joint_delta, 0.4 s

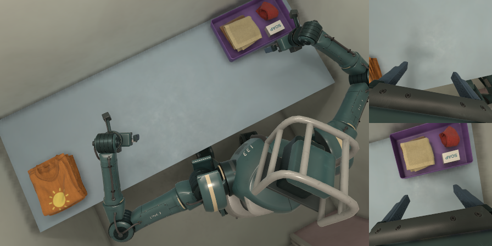R joints 77 50 -58 107 77 -101 39, 494 -235 1016, 27 5 -96, 19 -98 0, 110. L joints 120 106 -98 118 93 -103 -1, 299 479 1009, 16 -5 -99, -25 -97 1, 110. Torso joints 360. Base. Camera 153 272 2061, 13 -4 -99, -27 -96 0

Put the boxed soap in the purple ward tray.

R519490491571537469588500 B500500500
